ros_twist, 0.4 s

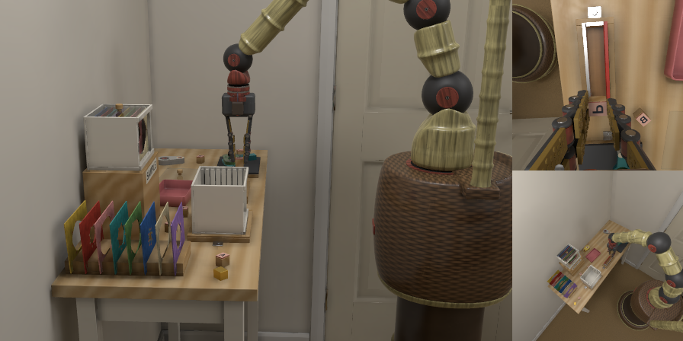R 588 -92 107, -1 0 -100, 100 6 -1, 23. Camera 351 1686 594, 10 -95 -29, -99 -11 1

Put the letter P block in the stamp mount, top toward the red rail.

twist: {linear: {x: 0.002, y: -0.002, z: -0.028}, angular: {x: 0.00, y: -0.02, z: 0.03}}
gripper: {position: 0.017}
